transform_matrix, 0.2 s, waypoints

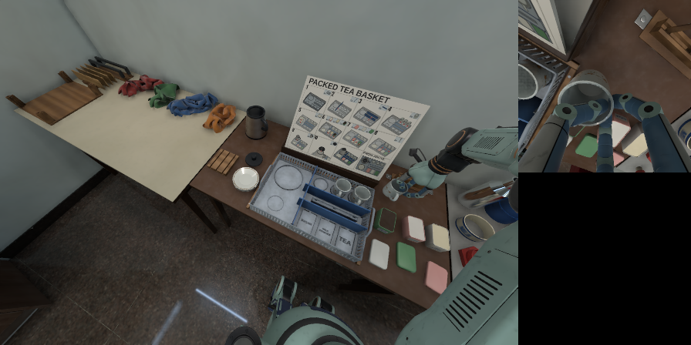R 560 -102 106, 0 0 -100, 9 -100 0, 5, tips 0 -3 144, 12 8 147, -12 8 147. Base. Head 28 58. Camera 34 243 698, 47 25 -85, 48 -88 0
matrix: 0.996 0.086 0.005 0.560 0.086 -0.996 -0.004 -0.102 0.004 0.004 -1.000 0.106; gripper: 0.005; thumb: 0.000 -0.003 0.144; index: 0.012 0.008 0.147; middle: -0.012 0.008 0.147
base: 0.000 0.000 0.000
head: 0.495 1.007

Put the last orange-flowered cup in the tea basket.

matrix: 0.997 0.078 0.005 0.560 0.078 -0.997 -0.004 -0.075 0.004 0.004 -1.000 0.146; gripper: 0.000; thumb: 0.000 0.009 0.137; index: 0.006 -0.004 0.141; middle: -0.006 -0.004 0.142
